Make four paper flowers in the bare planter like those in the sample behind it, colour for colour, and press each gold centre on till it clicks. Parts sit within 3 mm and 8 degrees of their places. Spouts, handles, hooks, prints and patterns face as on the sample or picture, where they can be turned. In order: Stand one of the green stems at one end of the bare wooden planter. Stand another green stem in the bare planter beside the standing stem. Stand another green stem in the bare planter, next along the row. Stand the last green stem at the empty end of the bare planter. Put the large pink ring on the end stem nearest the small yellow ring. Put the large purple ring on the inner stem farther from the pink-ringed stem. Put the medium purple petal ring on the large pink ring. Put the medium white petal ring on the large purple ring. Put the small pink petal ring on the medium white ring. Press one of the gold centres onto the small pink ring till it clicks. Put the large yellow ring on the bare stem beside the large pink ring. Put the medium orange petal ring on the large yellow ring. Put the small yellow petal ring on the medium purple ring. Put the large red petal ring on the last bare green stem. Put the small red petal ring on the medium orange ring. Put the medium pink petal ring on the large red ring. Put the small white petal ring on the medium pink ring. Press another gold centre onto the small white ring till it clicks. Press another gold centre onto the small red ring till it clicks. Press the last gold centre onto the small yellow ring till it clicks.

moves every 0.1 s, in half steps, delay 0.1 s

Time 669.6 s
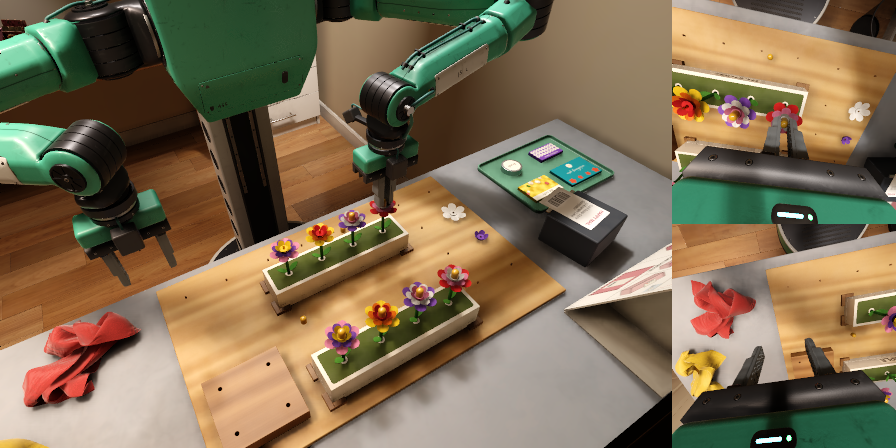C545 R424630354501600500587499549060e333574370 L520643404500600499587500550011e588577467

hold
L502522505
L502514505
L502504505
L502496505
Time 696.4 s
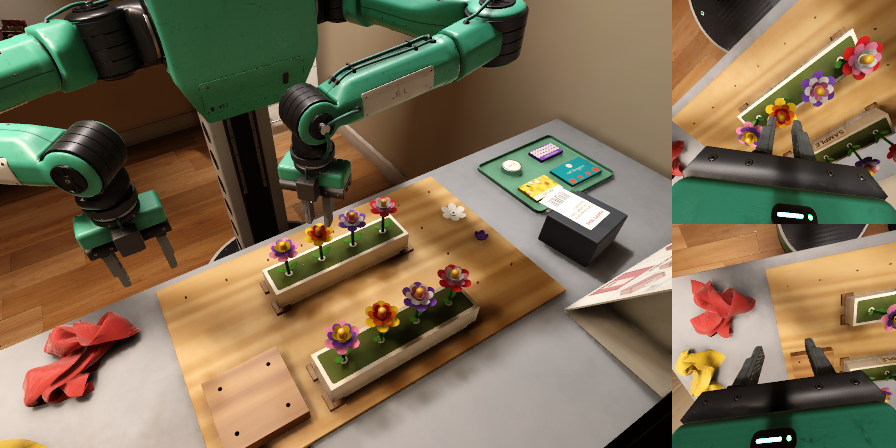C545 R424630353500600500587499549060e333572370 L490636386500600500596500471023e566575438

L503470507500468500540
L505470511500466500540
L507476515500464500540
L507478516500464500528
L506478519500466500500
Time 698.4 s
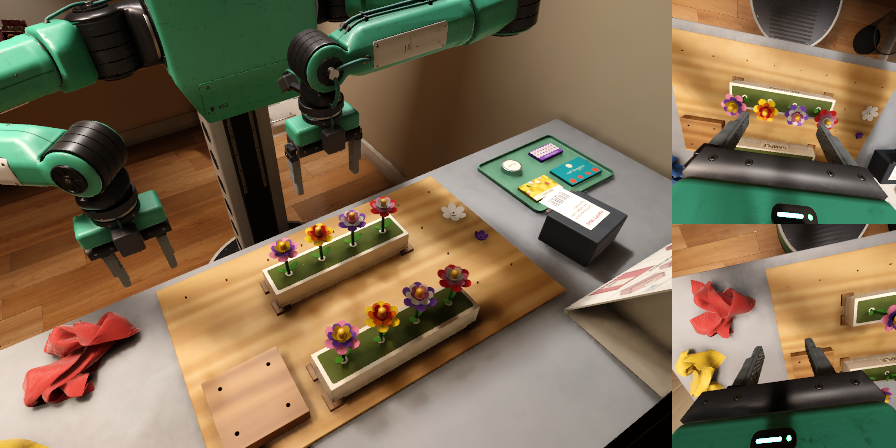C545 R424630354500600500587499549060e333573370 L494622397500600500587500549100e572565446

hold
hold
hold
hold
hold
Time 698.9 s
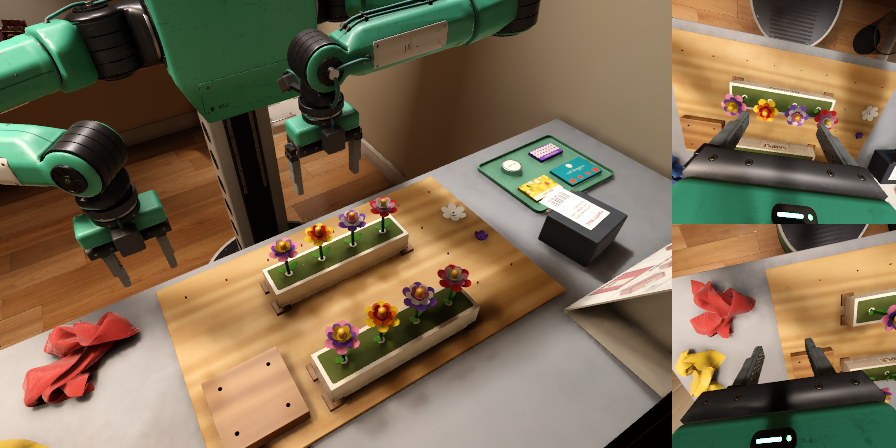C545 R424630353500600500587499549060e333573370 L494622397500600500587500549100e572565446

done
